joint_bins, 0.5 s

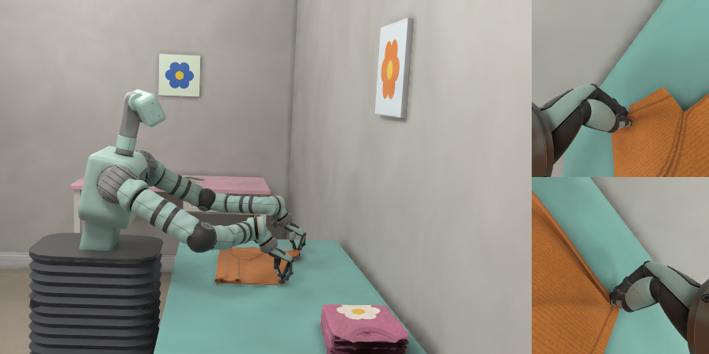R joints 66 32 -58 81 52 -86 89, 627 -98 17, 2 -6 -100, 100 -4 2, 0, tips 10 32 104, 17 36 103, 4 40 105. L joints 62 32 -32 58 52 -70 43, 713 232 32, 2 5 -100, -100 5 -2, 0, tips 13 -32 105, 18 -43 106, 4 -39 104. Torso joints 193. Base. Camera 408 -2089 656, 7 99 -14, 100 -7 4

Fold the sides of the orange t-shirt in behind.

125 134 130 147 125 117 139 0 128 128 128 128 128 128 128 128 128 115 144 137 180 134 96 154 2 128 128 128 128 128 128 128 128 128 128 128 128 128
